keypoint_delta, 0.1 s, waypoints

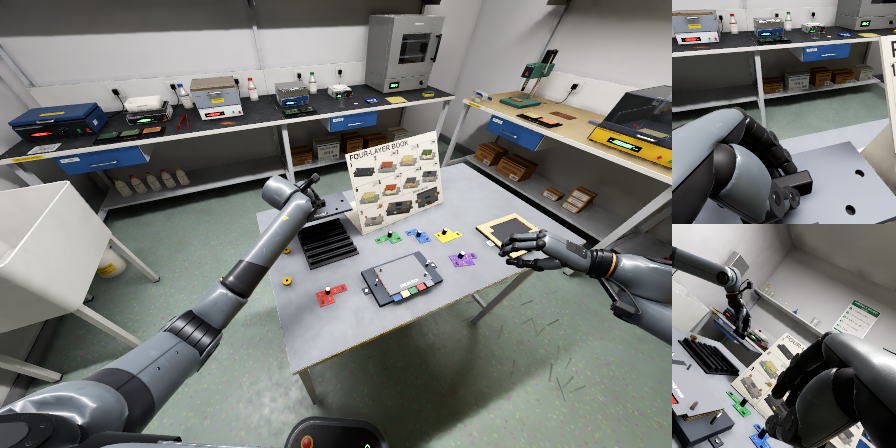R 441 460 347, -51 76 39, -60 -64 47, 15, tips 17 31 124, 25 62 124, 6 62 124, -13 40 67. L -64 481 590, 53 82 24, 40 1 -92, 10, tips 15 -34 123, 25 -60 125, 6 -61 124, -14 -43 56. Base. Head 3 45. Camera 631, 0 70 71, 100 0 0

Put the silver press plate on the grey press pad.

R500499499497498502502504498t500500500i500500500m500499500r500500500 L577474423497501508505501490t506468485i498518493m500516492r500500500 B500500500 E499500
